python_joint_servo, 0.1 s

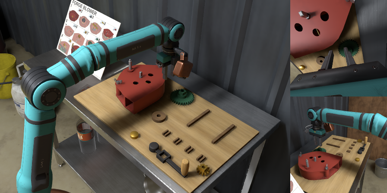R joints -4 10 80 0 89 90, 762 55 132, 0 1 -100, 100 8 0, 34. Base. Camera 46 -880 959, 42 66 -63, 84 -54 0
arm.servo_j([-0.076, 0.180, 1.395, 0.005, 1.562, 1.570])
arm.gripper.move(0.034)
base.move(0.000, 0.000, 0.000)

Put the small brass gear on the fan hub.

arm.servo_j([0.010, 0.135, 1.469, 0.000, 1.528, 1.462])
